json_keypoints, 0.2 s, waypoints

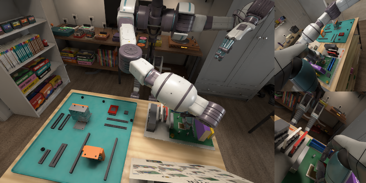R 624 265 81, -2 0 -100, -100 4 2, 18, tips 23 31 134, 26 83 135, 8 56 78. L 331 430 385, 0 0 -100, -77 64 0, 119, tips 21 12 152, 34 -127 155, 9 -129 155. Base. Camera 1107 16 694, -74 -7 -67, -15 99 7
{"right": {"points": [626.2, 264.8, 200.7, 643.0, 263.9, 80.4, 605.5, 265.5, 81.1], "thumb": [22.8, 31.2, 134.3], "index": [26.4, 82.5, 135.0], "middle": [8.4, 55.9, 78.3]}, "left": {"points": [330.4, 430.3, 505.2, 277.4, 474.6, 384.9, 383.9, 385.3, 385.4], "thumb": [21.0, 12.1, 152.4], "index": [33.8, -126.7, 154.7], "middle": [8.6, -128.5, 154.6]}, "base": [0.0, 0.0, 0.000]}

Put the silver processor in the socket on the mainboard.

{"right": {"points": [625.0, 269.4, 170.7, 634.7, 269.3, 50.6, 612.3, 270.0, 50.9], "thumb": [23.9, 38.6, 131.5], "index": [27.5, 75.0, 131.8], "middle": [8.4, 55.9, 78.2]}, "left": {"points": [330.0, 429.3, 505.2, 277.2, 473.4, 384.9, 383.6, 384.0, 385.6], "thumb": [22.0, 12.5, 152.8], "index": [33.9, -128.3, 154.8], "middle": [8.6, -129.1, 154.6]}, "base": [0.4, 0.3, -0.001]}
